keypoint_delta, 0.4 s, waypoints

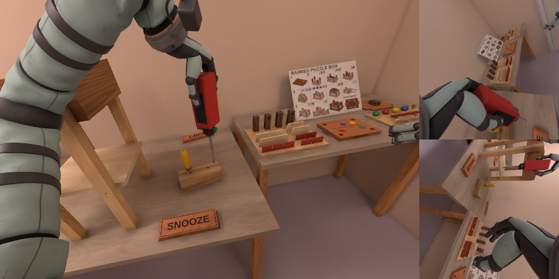R 391 232 275, 36 71 60, -86 0 52, 42, tips 13 12 104, 18 66 105, 3 66 105. L -25 103 327, -1 100 0, -50 0 -87, 37, tips 13 -15 104, 18 -64 105, 3 -65 105. Base. Head 32 21. Camera 1303, -7 53 84, 99 13 0

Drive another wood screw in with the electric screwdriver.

R493498500505498497498499502t500501500i500500500m500500500 L492499500509500513495500487t501482496i500512498m500507498 B435553584 E500500
